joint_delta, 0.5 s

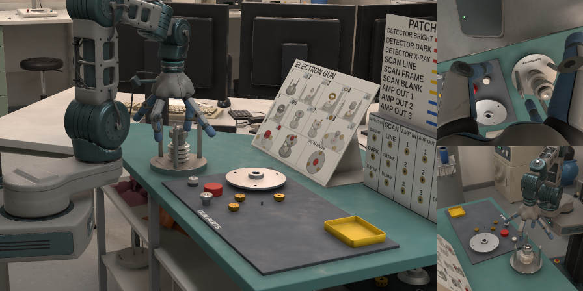R joints -36 -11 -7 121 0 65 1, 387 303 134, 0 0 -100, 69 72 0, 101, tips 0 -59 157, 124 0 138, 0 62 157, -124 0 138. Torso joints 586. Base. Camera 216 -1446 625, 16 94 -29, 99 -16 2

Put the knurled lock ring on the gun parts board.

R472504576379502547523460t500518500i500500500m500478500r500500500 B500500500
